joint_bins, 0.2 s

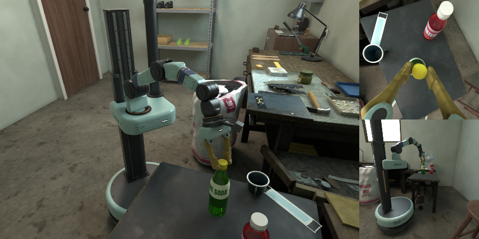R joints -13 50 54 -6 52 14, 532 87 719, 41 1 -91, 2 -100 0, 30. Torso joints 466. Camera 918 -297 1167, -75 45 -49, 51 86 0

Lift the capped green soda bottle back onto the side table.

128 129 128 128 126 128 52 128
